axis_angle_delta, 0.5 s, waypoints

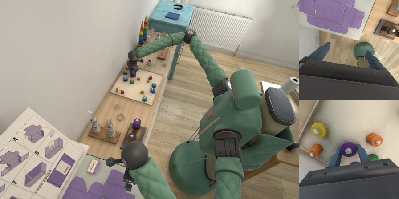R 820 -400 24, 0 0 -100, -81 59 0, 47. L 544 524 349, 0 0 -100, 0 -100 0, 110. Base. Camera 502 732 1102, 7 -63 -77, -97 -23 10

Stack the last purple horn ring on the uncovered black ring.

right position: -2.3 7.7 5.1; rotation: 0.02 0.01 1.00 9.1; gripper: 3.8
left position: 0.0 0.0 0.0; rotation: 0.69 -0.73 0.01 0.1
base: 0.0 0.1 0.0
